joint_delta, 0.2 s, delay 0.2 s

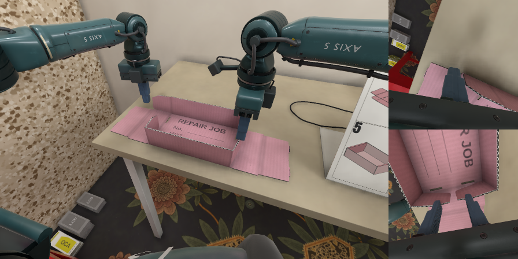R joints 106 10 -99 84 -74 86 -16, 460 12 71, 1 0 -100, 100 -3 1, 43. L joints 101 46 -102 72 -81 89 -145, 553 328 37, -1 -1 -100, 18 -98 1, 0. Torso joints 255. Base. Head 17 42. Camera 107 25 369, 71 22 -67, 30 -95 0

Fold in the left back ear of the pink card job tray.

R487497492495496493496502 L500509508585535467572501 B500500500
